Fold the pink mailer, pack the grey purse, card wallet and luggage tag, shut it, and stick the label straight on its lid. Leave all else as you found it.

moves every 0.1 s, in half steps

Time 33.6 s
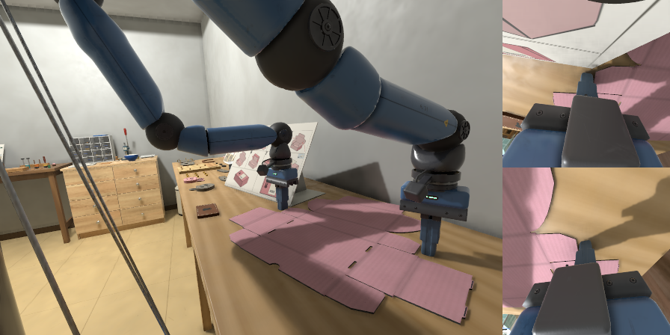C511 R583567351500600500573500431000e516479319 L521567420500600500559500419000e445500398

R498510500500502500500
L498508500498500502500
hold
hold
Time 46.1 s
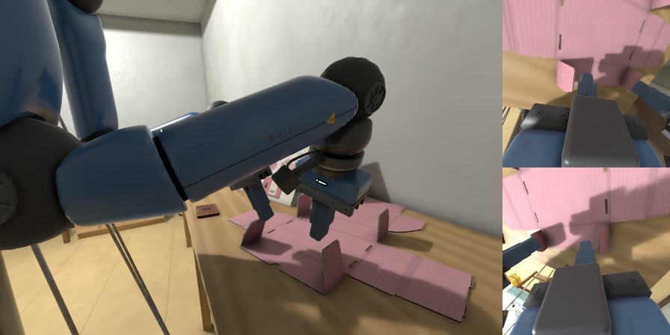C511 R527547339493594532569528434000e457508292 L508550365536592487563466430000e409508388

R516484493484468501500 L586502498482506497500
R516488491484466499510 L594510497480506496500
R512492492489466496509 L594512497478506496500
R505494493493466493517 L592510497478506496500
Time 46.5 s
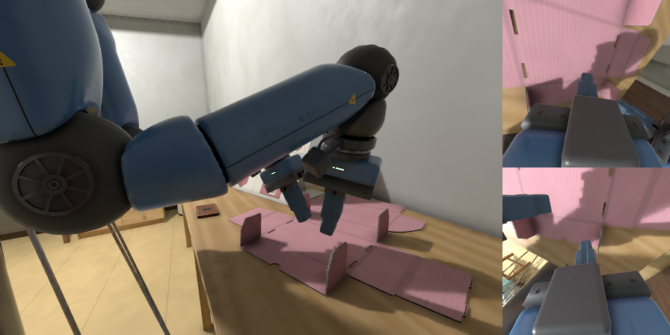C511 R530545337488597520585521451000e465508295 L529553364537588471559454433000e425507387

R503496494496466489500 L588510496480504496500
R503496494499466486520 L586510496480504496500
R503498494499466486500 L572508497484504497500
R503500496498466487520 L553504500488502498500
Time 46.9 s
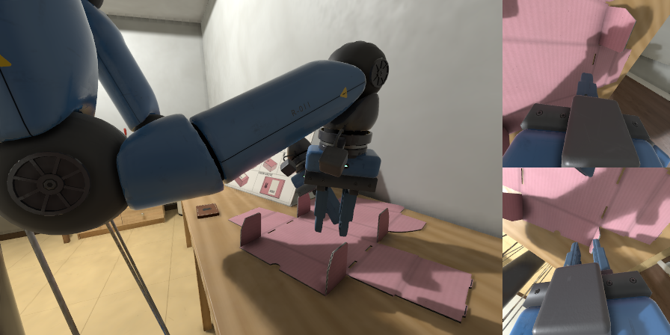C511 R531545336493599516596511475033e465508295 L546554363538583459556444438000e443502388

R503500496498468487500 L527502499
R501498494499468486509
R501498494497466485500 L498500500
R501498494499466486510
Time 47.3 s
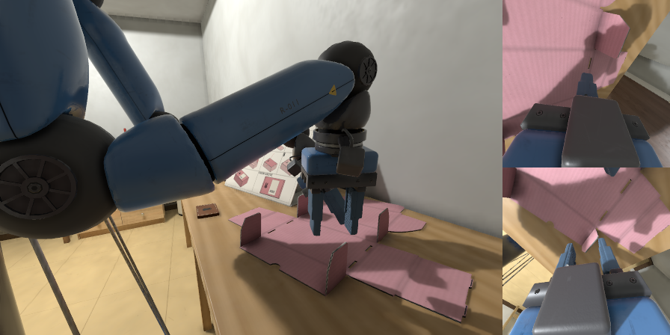C511 R531544335500599513600500501052e463508294 L549555363538582458555443439000e447500388

R501498494499466486500
R503500494499466486509
R503500496498468487500
R503498496498468487510
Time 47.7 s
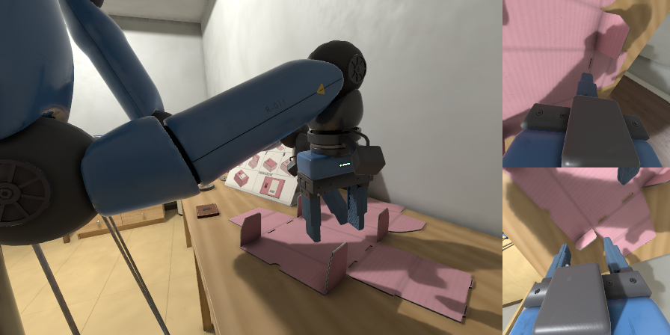C511 R532544334507599513596490526072e459508293 L549555363538582458555443439000e446500388

R501498496499466486500
R499500494499466486510
R501498494499468486500
R503498496498468487509
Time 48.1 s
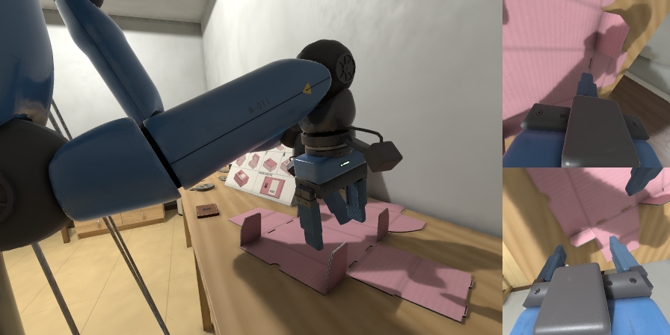C511 R532544333514598514584481550092e455508291 L549555363538582458555443439000e446500388

R503500496496466487500
R503498496498468487500
R500498498499482492500
hold
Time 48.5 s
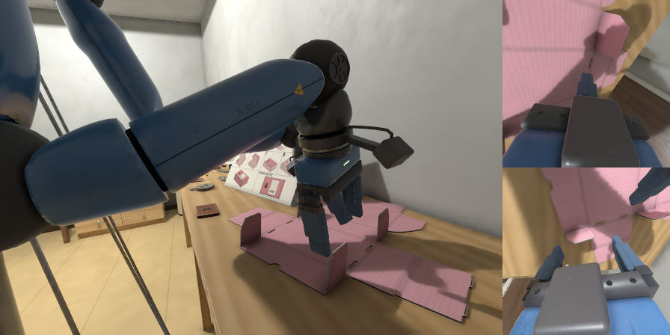C511 R533544332518597516572476565094e453508289 L549555363538582458555443439000e446500388

hold
R500500500500500500500
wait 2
R501516504 L505516495
R503532507500498500500 L510534488498502498500
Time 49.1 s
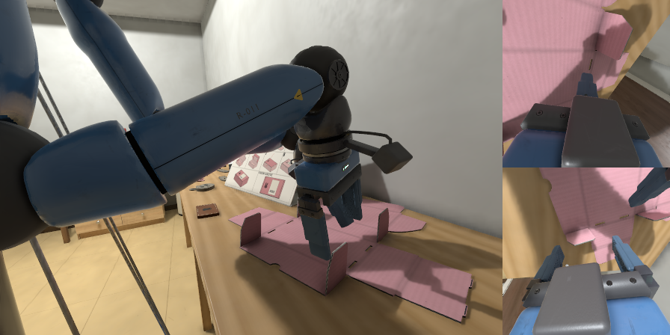C511 R533546333518597516572476565094e453508289 L549557362538582458555443439000e447500388

R501542506 L515544484
R499544504 L515544486
R500542500 L510538490
R502534500 L505528495
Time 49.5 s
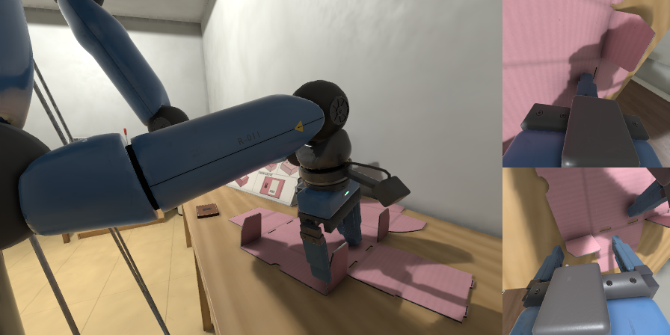C511 R533556333518597516572476565094e451508289 L552565360539581457554442439000e452498387

R509514508 L498518498
R517494515
R523480518
R523474518
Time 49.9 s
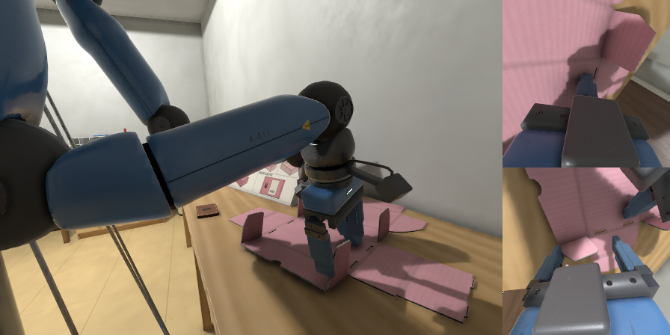C511 R535555336518597516572476565094e455508290 L552566360540581457553441439000e452497387

R525472521502500500500
R526476523
R532480526
R533484529
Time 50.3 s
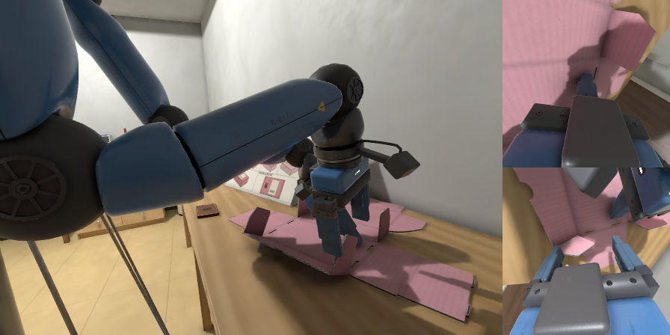C511 R539549339517597515572477565094e461508294 L553566360540581457553441439000e452497387

R535490531
R535496531
R535504529
R535510529
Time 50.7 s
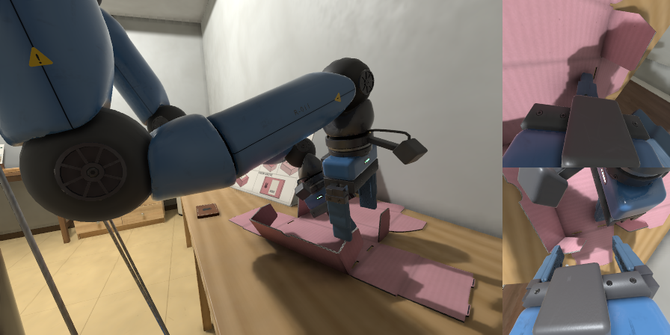C511 R547546346517597515572477565094e469507298 L553566360540581457553441439000e453497387

R533516529
R528520524 L494514501501500504500
R518518513 L484502511506500509500
L471488527512500514510
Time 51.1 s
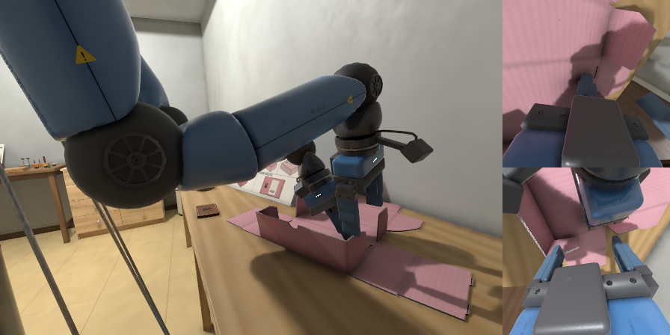C511 R551547350517597515572478565093e474506302 L550565361537584459556445438000e452498387

L457474547517500519507
L448464560522502524512
L443476567521502528500
L442488571520502532515
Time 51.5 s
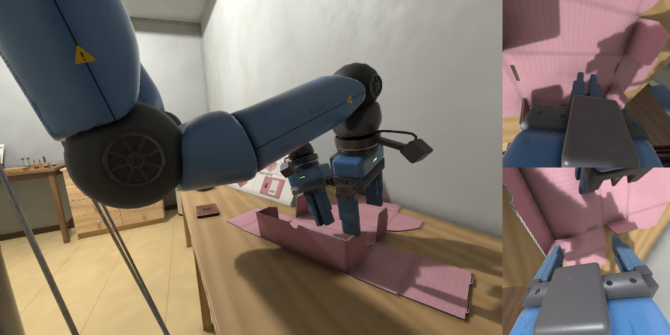C511 R551547350517597515572477566093e474506302 L539559374521594472563465430018e447500389

L440496570520502532500
L442496571519502532509
L444496571519502532500
L452494571519502532500
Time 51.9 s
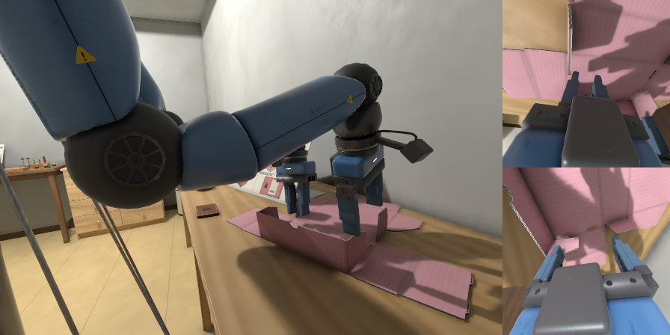C511 R551547350517597515572477566093e474506302 L526559390498599485567490426029e448500391

L482494564511502527500
L516496558501500518500
L541498554494500513500
L550498550492500513500
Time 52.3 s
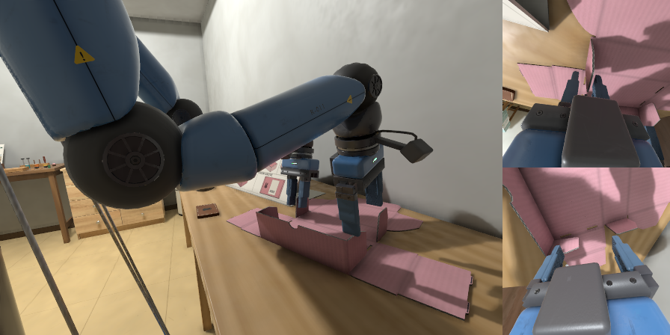C511 R551547350517597515572477565093e474506302 L529558400486598486567499426029e459493396

L549496544494500511500
L539496534495500507500
L521498518
hold
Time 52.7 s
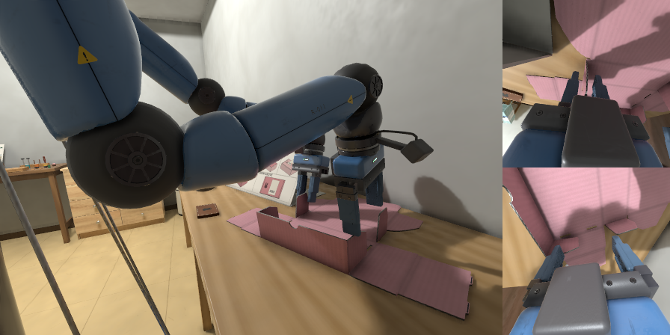C511 R552547350517597515572477565093e474506302 L537557408480596481567499426029e473481402

L500502500500500500500
L500502500500500500471
hold
L502500500
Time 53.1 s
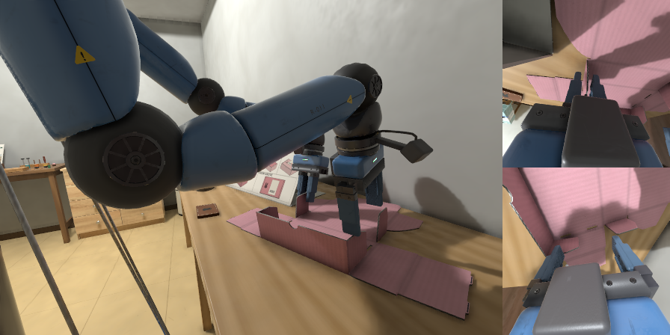C511 R551547350517597515572477565093e474506302 L537557408480596481567499426020e473481402

hold
hold
hold
L500502498500502500500
L497498495508502491500
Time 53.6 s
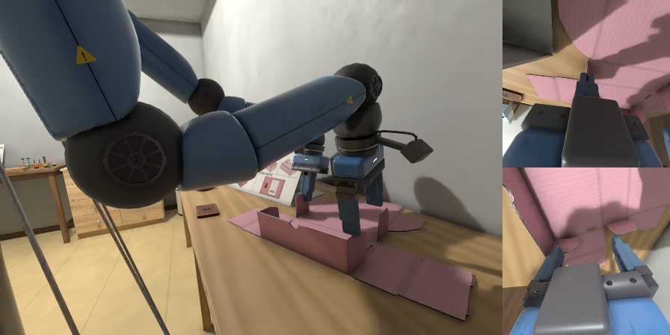C511 R551547350517597515572477566093e474506302 L537557408480596481567500426002e473481402

L493494493518502481500
L490492490523502474500
L488494488525502472500
L486496487525502472500
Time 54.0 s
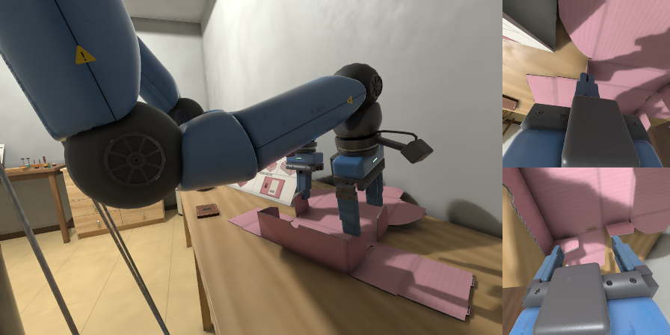C511 R551547350517597516572477565093e474506302 L535554406498600497567499426002e458494396

L486498487525502472500
L486498487525502472500
L486500487525502472500
L486502487527500474500
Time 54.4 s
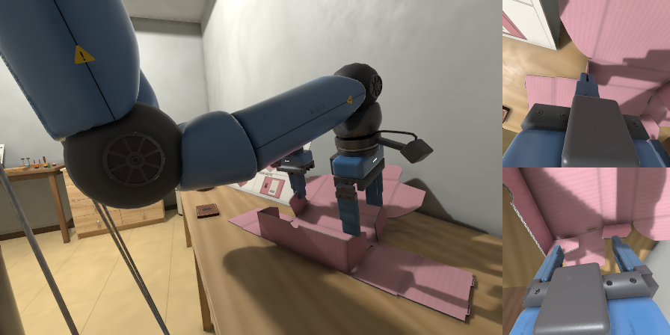C511 R551547350517597515572477566093e474506302 L532552404517598514567499426002e441502390

L486504487527500474500
L486508487525502474500
L486508487525502472500
L486512487525502474500
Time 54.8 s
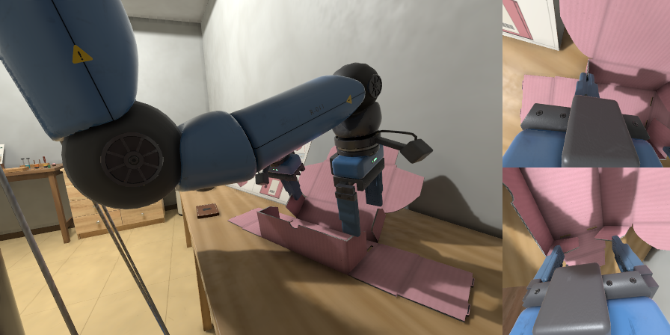C511 R551547350517597516572477565093e474506302 L529551401540585535567499426002e426507387

L486512489525502474500
R502518500497500506500 L486514489525500474500
R504522503490500512500 L488516490525500476500
R506524503485500517500 L487518492524500478500
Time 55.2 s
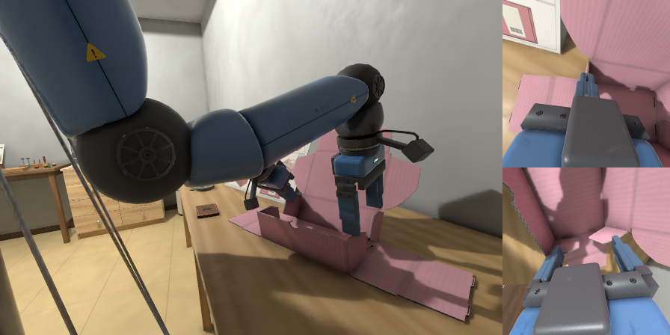C511 R551547350512599511573483566093e477505304 L526551397557565550567499425002e415508387

R506524503485500517500 L489520492522500478520
R504520503490500512500 L492518497515500484500
hold
hold
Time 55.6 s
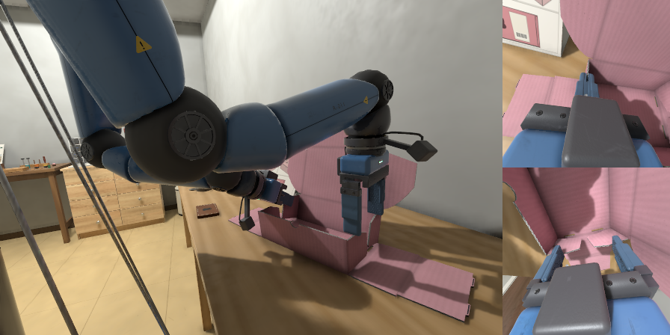C511 R552549351503600502574496567094e483502308 L524552396565550557566499425003e411508388

hold
hold
hold
hold
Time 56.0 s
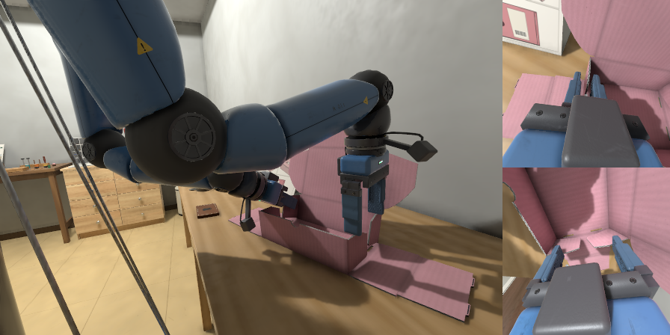C511 R552549351504600503574495567094e483502308 L524554396564552557566499425022e412508387

R497512495497500504487 L486488487
R495514495497500506474 L472478475
R493516495495500505500 L464472465
R493518495495500505500 L462470464
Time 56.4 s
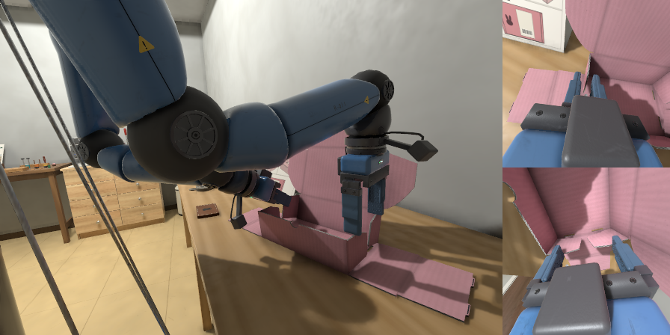C511 R552549351502600501574498567087e484502308 L518550391564552557566499425022e408508389

L464474477497500506500
R498512498 L469482494492500511495
R498514498 L475494514487500518500
R498516498 L478504529481502525492
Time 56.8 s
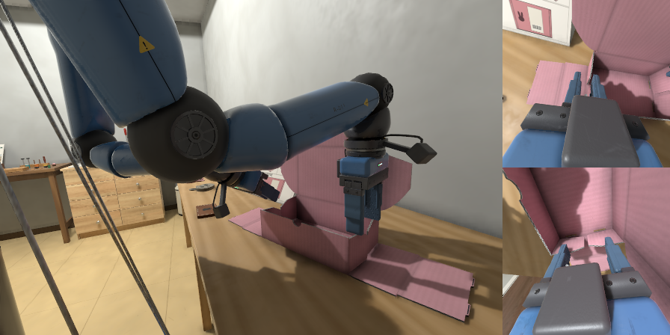C511 R551550350501600501574499567068e484502308 L511545390560560553566500425017e403508391

R498520498 L482506533476504528500
R498522498 L483506536476504528497
R498524498 L483506536478502529500
L484506534478502529500
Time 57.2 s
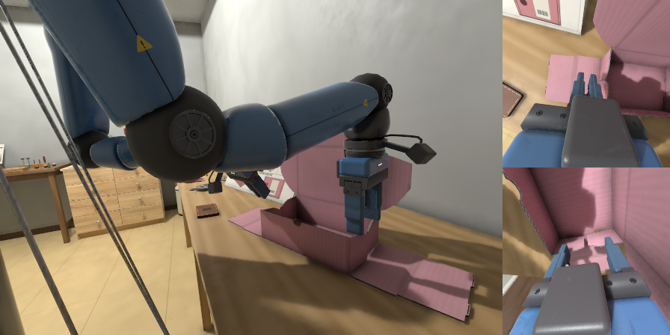C511 R552550350502600501574498567067e484502308 L506546397546579540564501423011e401508390

L484506534478504529500
L483504536478504529496
L483504536478502529500
L482504533478502529495
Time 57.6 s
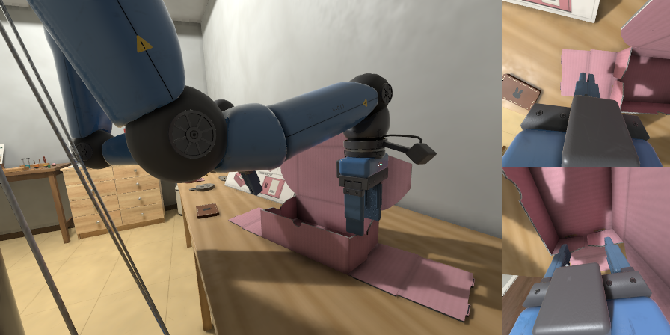C511 R552551350502600501574498567067e484502308 L502547404531591526562501421004e407508388

L482508533478502529500
L479514535478502529500
L472526544481502525500
L464540554482502521500
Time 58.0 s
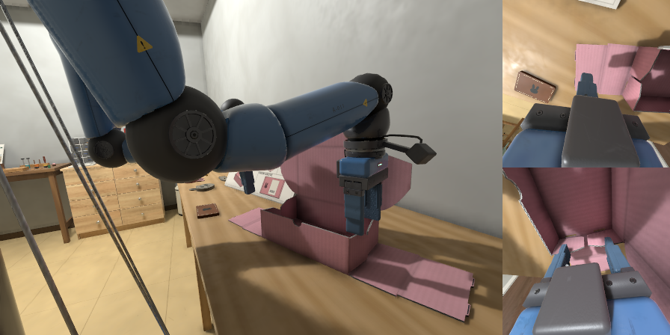C511 R552551350502600501574498567067e484502308 L495550413510599508560500420000e414508389

L467542549487500518500
L475534536492498513500
L488520518
L499508506500500502500
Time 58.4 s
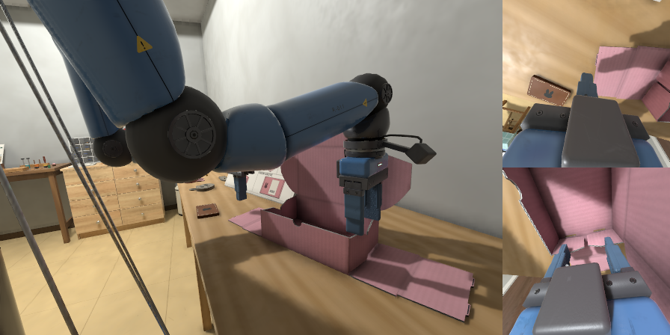C511 R552551350502600501574498567067e484502308 L489557421501600500560499420000e416508391

hold
hold
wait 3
L506502501
L508504501
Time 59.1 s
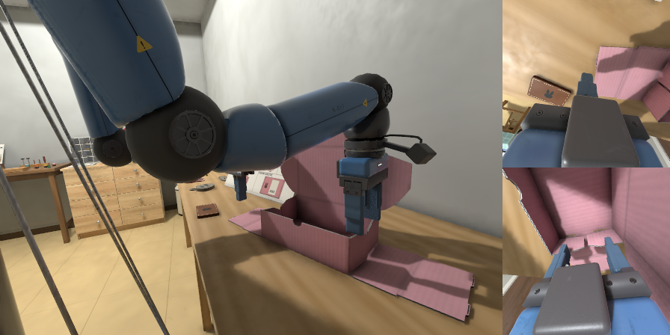C511 R552551350502600501574498567067e484502308 L489557421501600500560500420000e416508391

hold
hold
L505514497
L503526494500498502500
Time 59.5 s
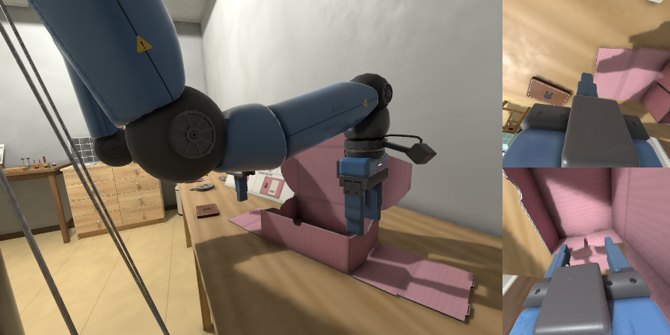C511 R552551350502600501574498567067e484502308 L490559421501600500560500420000e416508391

L503534492
L503534492
L503530496
L504524499
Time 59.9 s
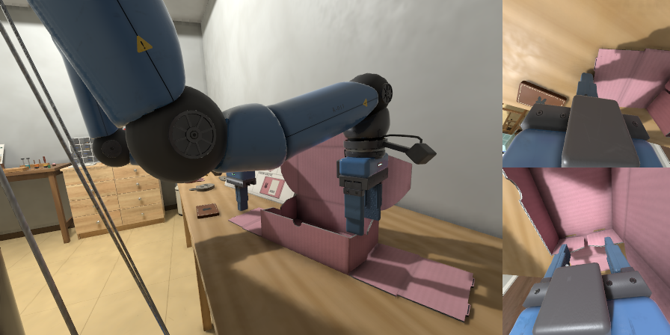C511 R552551350502600501574498567067e484502308 L490566419500600500561500421000e416508391

L507514497
L509506494
L512502492
L512500492500498500500
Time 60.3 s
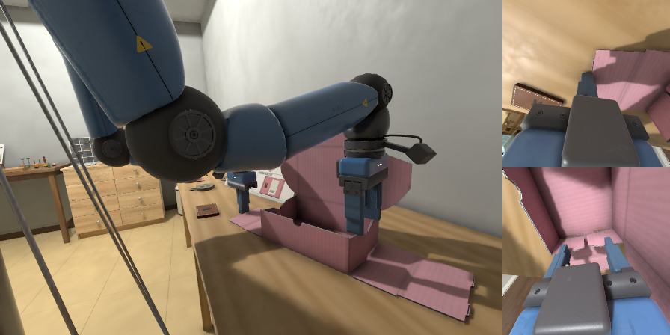C511 R552551350502600501574498567067e484502308 L491567418500600500561500421000e416508391

L511492494505498495500
L511480494510500488500
L512476492516500479500
L514478490519498473500
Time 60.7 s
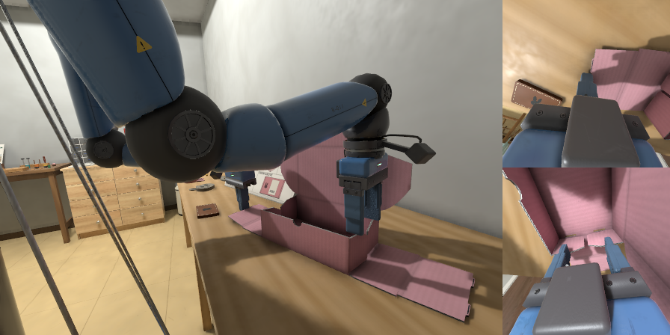C511 R552551350502600500574498567067e484502308 L491564417508599509562502422000e411508389

L514482490514488478500
L514482488505476483500
L515480486501472486500
L517480483498474489500
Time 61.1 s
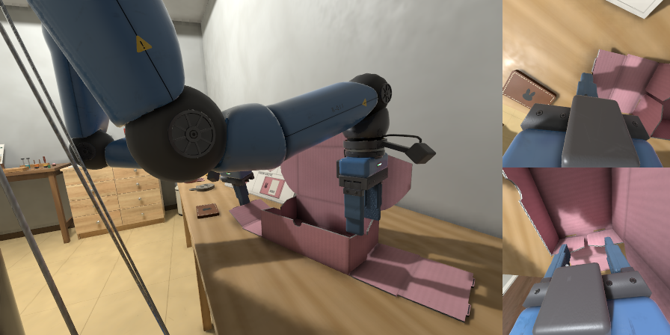C511 R552551350502600500574498567067e484502308 L492560416518597518572500430000e404508387

L527478473497486493500
L539480463499498496500
L547488454501506496500
L550496452503508496500
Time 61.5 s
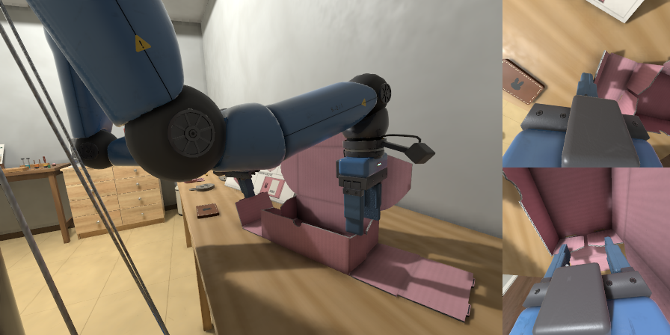C511 R551551350502600500574498567067e484502308 L498554409521596520576496436000e408508388

L546488458507510495500
L542478461509510496500
L539474463509508494500
L539472463509508494500
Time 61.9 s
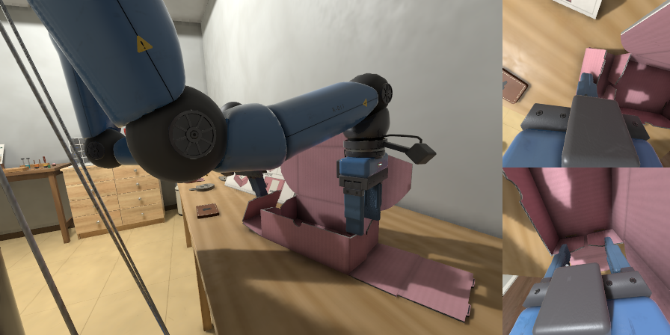C511 R552551350502600501574498567067e484502308 L506550401525594524572498431000e413508388

L542474461509508494500
R498522498 L539478463510508492531
L532486469512506490500
L524490478512502488540
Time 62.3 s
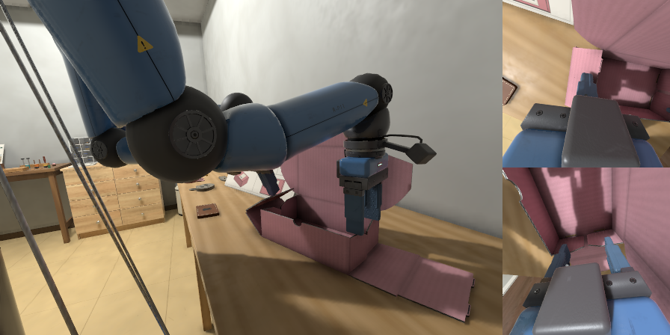C511 R552551350502600501574498567067e484502308 L513545393532590530568500427000e417508387

L519496483510500488540
R498522498499500504503 L519502483508500489540
R498518498 L519508483506500491540
R498514498499500504505 L517512485503500492535
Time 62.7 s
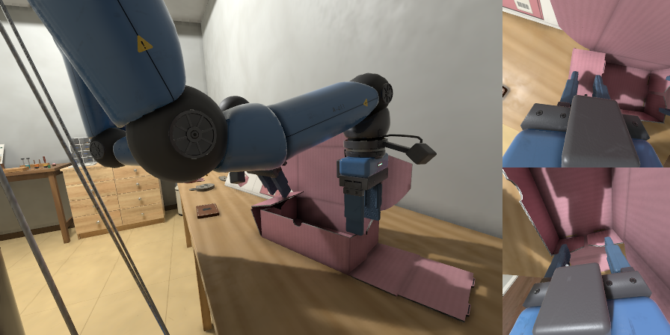C511 R551550350501600501574499567069e484502308 L517544389541583538568500427038e417508386

R498510498 L514522490501500492500
R498508498 L511528498496500491488
L510530502490500488500
R500508498498500502492 L510530502484500485500
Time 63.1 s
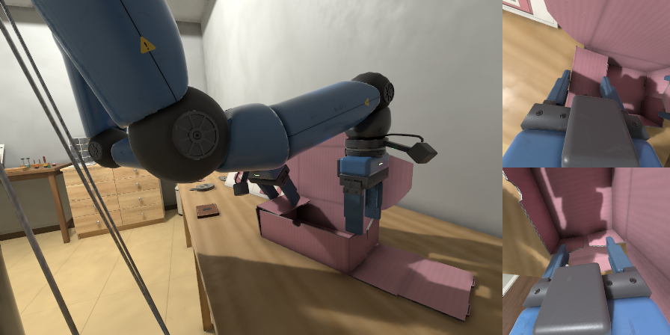C511 R551550350501600501574499567072e484502308 L520549387547581535568492427058e415508387

R500512498 L509532504486500487500
R498516498 L511532504491502492500
R498518498 L509536506500500500500
L503538507507500507500
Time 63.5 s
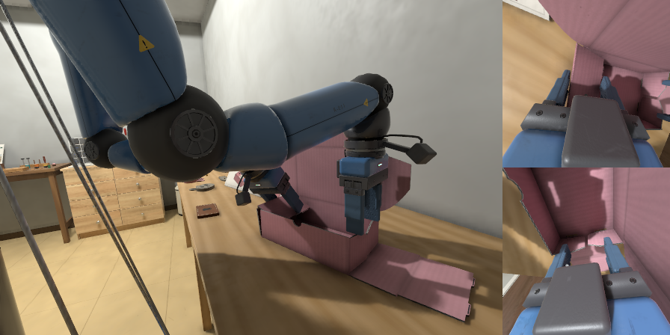C511 R551551350501600500574500567065e484502308 L522554388553580529567482428059e413508387

R500514500 L498538512514500515467
R500514500 L498526512517500515490
L501516506512500512490
L501514508507500507490
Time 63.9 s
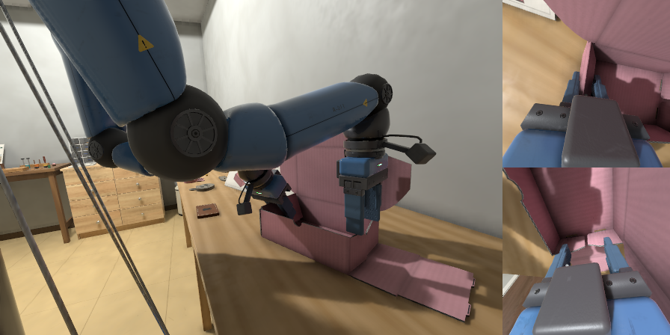C511 R551551350501600500574499567064e484502309 L520560390545581537568496426026e417508386

L499512508505500505490
L498508510503498505490
hold
L501504504504500503490
